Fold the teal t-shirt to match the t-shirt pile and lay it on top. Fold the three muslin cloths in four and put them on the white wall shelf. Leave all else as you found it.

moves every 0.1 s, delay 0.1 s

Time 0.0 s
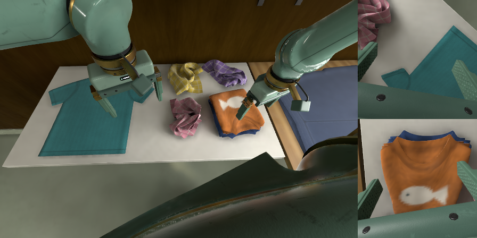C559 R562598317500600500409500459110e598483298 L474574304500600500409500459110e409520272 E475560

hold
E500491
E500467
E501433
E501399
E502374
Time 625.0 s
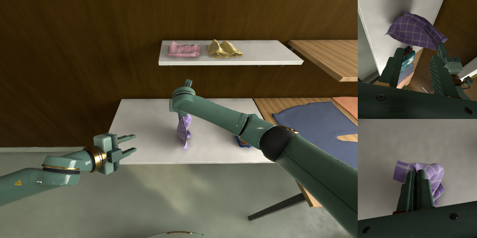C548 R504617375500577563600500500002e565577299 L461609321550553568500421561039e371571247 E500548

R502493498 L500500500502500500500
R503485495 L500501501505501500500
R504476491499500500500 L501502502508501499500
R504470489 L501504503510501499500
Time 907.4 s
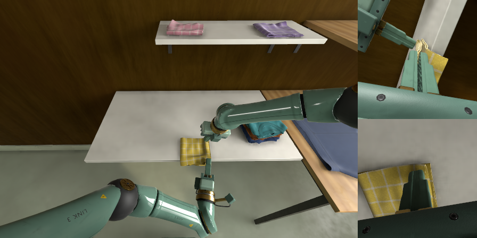C548 R532641346480596520598520500000e591546301 L533641320521500598512599497003e463599273 E500548

R500504500
R500503500
R500503500
R500504499
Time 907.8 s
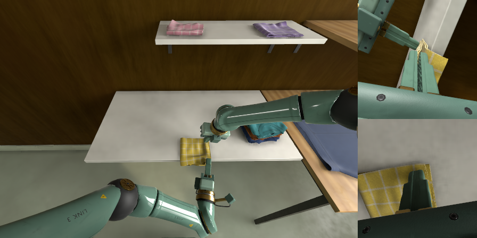C548 R532642346480596521598520500000e591547301 L533641320521500598512599497003e463599273 E500548

R500504499
R500505499
R500500500
hold
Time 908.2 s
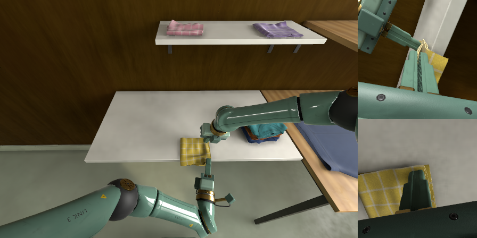C548 R532643346480596521598520500000e591548301 L533641320521500598512599497003e463599273 E500548

hold
hold
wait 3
R500500499 L500499500500500500510
hold
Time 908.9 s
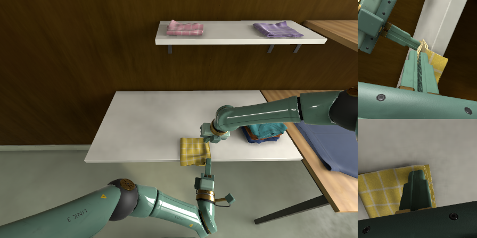C548 R532643346480596521598520500000e591548301 L533641320521500598512599497003e463599273 E500548

hold
L500499499
L499499495
L498499492
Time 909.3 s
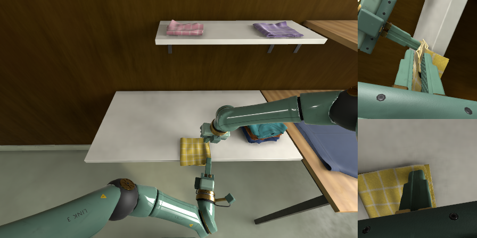C548 R532643346480596521598520500000e591547301 L533641320521500598512599497013e462599273 E500548

L498499490
L498499491500500500503
L499500490
L499500491
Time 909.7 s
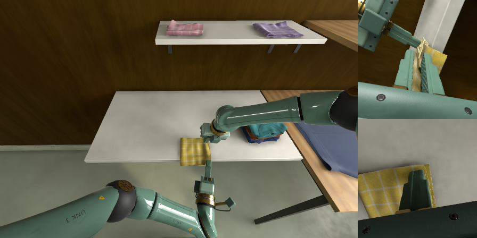C548 R532643346480596521598520500000e591547301 L532640316521500598512599497016e461600272 E500548

L499499494
hold
hold
hold
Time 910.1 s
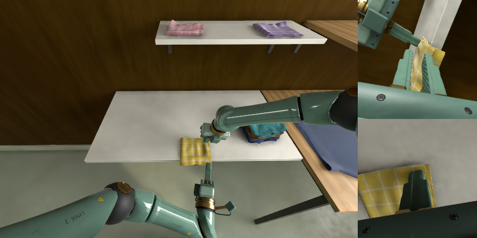C548 R532643346480596521598520500000e591547301 L532640314521500598512599497016e460601271 E500548

hold
L500500499
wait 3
R500496500 L499499499500500497500
R500492500 L498499497499500494500
R500487500 L497500495498500491500
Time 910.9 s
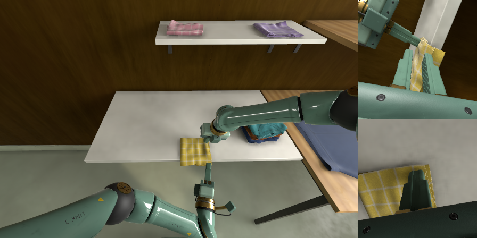C548 R532642346480596521598520500000e591547301 L531640313521500598515599497016e460601271 E500548

R500484500 L496500494498500488500
R500484500501500501500 L494500494497500486500
R501485498503501501510 L494500495497500485503
R502486496505503501508 L493500496497500484500
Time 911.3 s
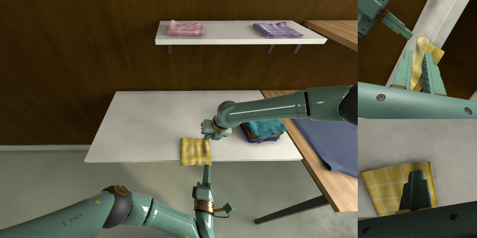C548 R532636346479595522598521500000e594543300 L530640311521500598532595493016e457603269 E500548

R503486494507505502510 L493500496497500482504
R504487492508505503500 L492500496497501482500
R505487490508505503505 L492500496497501482500
R506488488508505503500 L491500497497501482500
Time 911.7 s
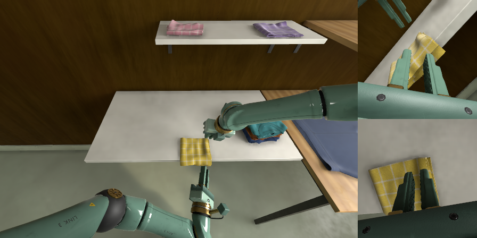C548 R533630343478592533597524496010e601540297 L526641310522499598554583488020e452605268 E500548

R506488487508505503509 L491500498497501482503
R506490486508505503500 L491501497498501482500
R506492486508505503504 L491500497498500482500e492502498
R505494486509506503500 L491500498497500482500
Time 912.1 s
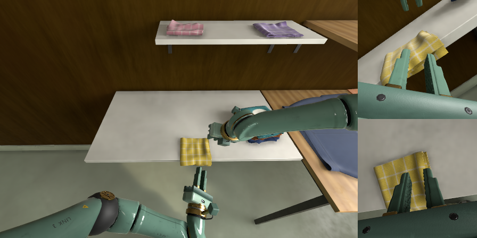C548 R536626338478587545595529492023e609543291 L523641309522498597574565485023e448606266 E500548

R505496486508506503503 L491500499497501482503
R504498486507505506500 L491501499497501482500
R503499487507505508500 L492501499496501482500
R503501486507505510500 L492501499496501483500
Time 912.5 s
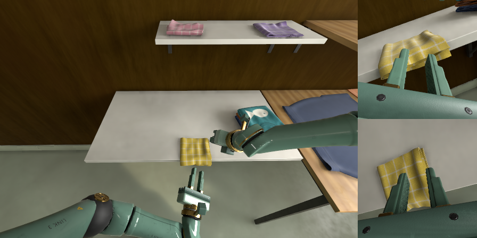C548 R538624332476579556592536488026e615549284 L519641308522496597588543481026e444607265 E500548

R503502486506505511504 L492501499497501482503
R503503485506504511500 L491501499497501482500
R503503484506504511500 L491501499497502482500
R503505484506505511500 L491501499496502483500
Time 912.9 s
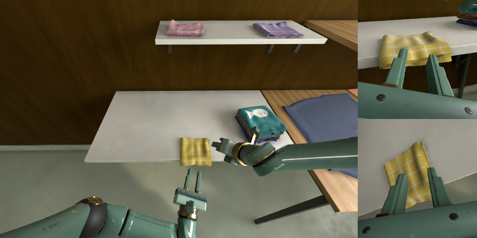C548 R539625327469570564585551486030e621557275 L516641308523496597596518478029e440608263 E500548

R503505485506505511504 L491501500496501483503
R503505485506505511500e507515480 L492501500496501482500
R502505485506504511500e506514481 L492502499497501482500
R502506486506504511500e504515482 L492502499497501482500
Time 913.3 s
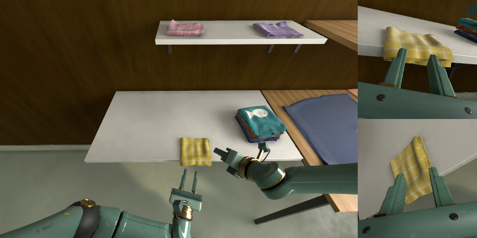C548 R541627320463559572574565485034e625563267 L512642308524495597597491476032e436609262 E500548

R502506487506505511505e503515483 L493502499496501482503
R502506488507505511500 L494502500496501482500
R501506490507505510500 L495501500497501483500
R500507492506505510500 L495502499497502483500
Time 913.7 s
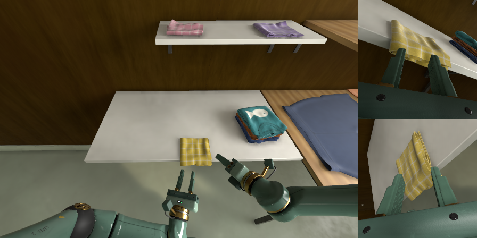C548 R542630315460546580562577487039e625570260 L510643308524494597591465476035e434610260 E500548

R500506494506505511500 L496502499496502482503e496500499
R500506494506504511500 L496502500496502482500
R499507494506504510503 L497501500496501482500
R497508495505504510500 L497502500496501483500
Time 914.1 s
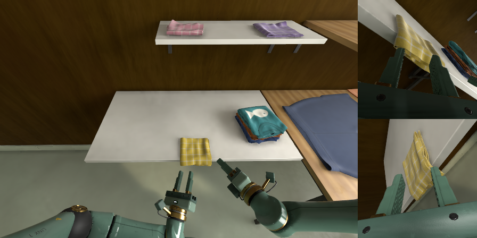C548 R542633313460533585549587490039e623576256 L508644308525493597578442476038e432610258 E500548

R497508495505505510500 L497501500496502483503
R496508496506505510500 L497502499496502482500
R496509496506504510500 L497502499496502482500
R495509496505504510500 L498502500496502483500
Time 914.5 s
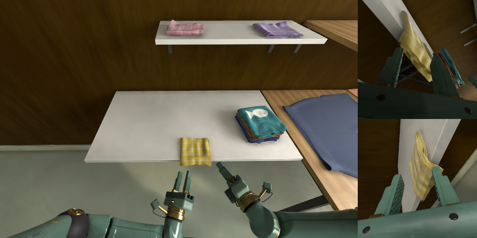C548 R540636311461520590535594495042e619584254 L507645308525492597560423478041e431611256 E500548

R494509496505505510500 L498502500496502483500
R493510496505505509503 L498502500496502482500
R493510497505504509500 L497502500496502482503
R493511497505504510500 L498502500496502482500e500500499
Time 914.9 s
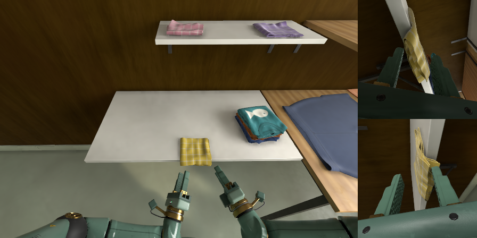C548 R538640309465508593521598500045e613592251 L506645308526491596538409482041e431611255 E500548

R493511498506505510500 L498503500496502483504
R492511498506505510500 L499502500496502483500
R491511499505504509500 L499502500496502483500
R492510499504503508500 L500502500496501486500
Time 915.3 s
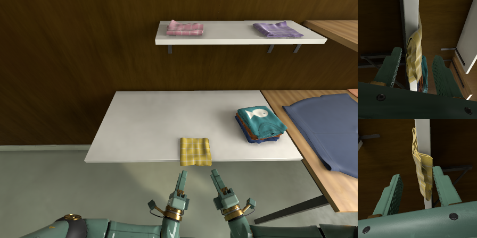C548 R534645309471495595507599507045e603601248 L505647308526490596513402486046e431612254 E500548

R495507500503503506500 L500502500497501490500
R498503500 L500500500499501494500
L500500500500500498500
hold
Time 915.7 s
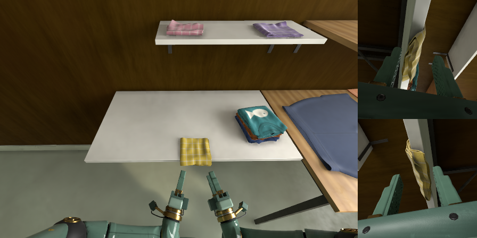C548 R533648309474489596500599511045e599604247 L505647309526490596500401490046e431612253 E500548

hold
R500500501501500500500 L499499504500500500503
R499501503502501500503 L499498508500500500505
R499501505504501501500 L499498513
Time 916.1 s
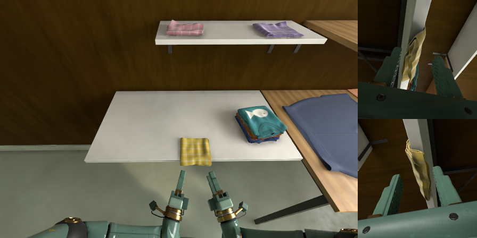C548 R533648309474489596500599512046e598604247 L505647310526490596500401490051e431612254 E500548

R499500506506501501500 L499498516
R500500506506501500500 L499498516
R500500506506501500500 L499497514
R500500506506501500500 L500498512
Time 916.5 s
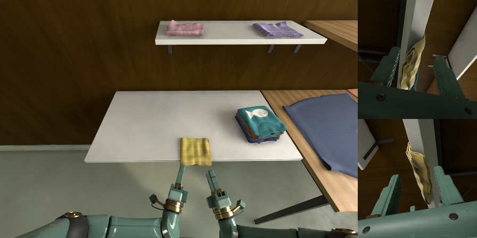C548 R532648311476481595500598519048e594606247 L505646316526490596500401489051e431611257 E500548

R499499505505502500503 L500498509
R500499504505502500500 L500497506
R500499504505502501500 L500495503500500500495
R500499504505501501500 L500494500
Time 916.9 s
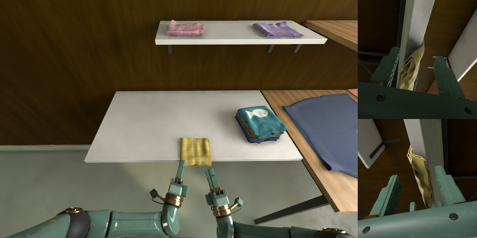C548 R532648313478473594500596527051e590608247 L505645319526490596500401490049e431610258 E500548

R499499504505501501500 L500494498500500500495
R500499505505502500500 L500494497499500500500e496498504
R500499505505502500500 L500494496498500500494
R500499504506502501500 L500494497496500500500
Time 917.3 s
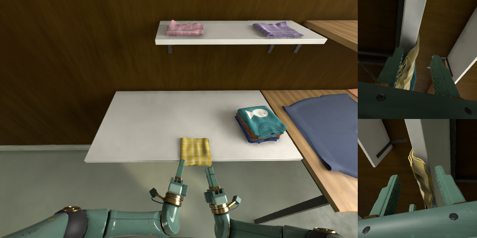C548 R532648315480466592500594534051e585610248 L505643319526491596500400491035e429609260 E500548

R499499503505502501500 L500495499494500500497
R499498503503501500500 L500497502495500500500
R500498503502501500500 L500499504497500500500
R500498503 L500500505
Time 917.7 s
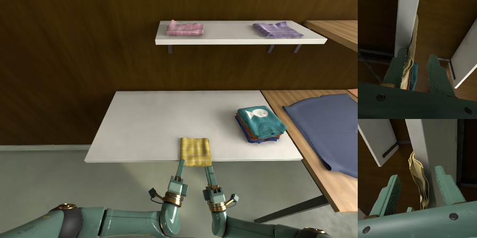C548 R532647317482461590500592540051e581611248 L505642319526498596500400498032e427608260 E500548

R500499502 L500500505
hold
L500500501
hold
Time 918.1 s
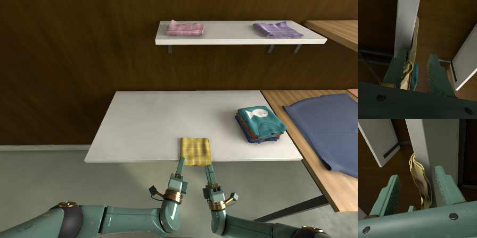C548 R532647318483460590500591541051e581611248 L505642320526498597500400498032e427608261 E500548

hold
R500498501500500500497 L500502499500500500488
R501497501500499500494 L500505499500500500480
R502496501499499500500 L500506499
R502495502498499500496 L500505500500500500494
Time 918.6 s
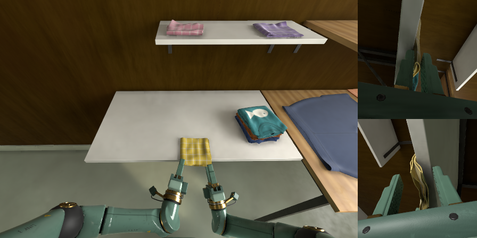C548 R533646318482461590500592540045e582611249 L505643320526498597500400498012e428609261 E500548

R501494502497499500500e512494506 L500503500499500500494
R500494501496499500497 L500502500
R500495501495499499500 L500501500500500500500
R500496501494499499496
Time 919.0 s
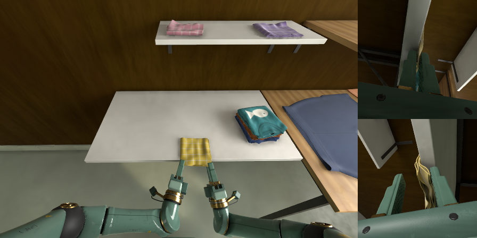C548 R533644319481466592500594535038e588608250 L505645320526499597500400499006e428609260 E500548

R500495501493499500500 L500500500500500500490
R500496500493499500500
R500496499495499500500
R500497499496499500500
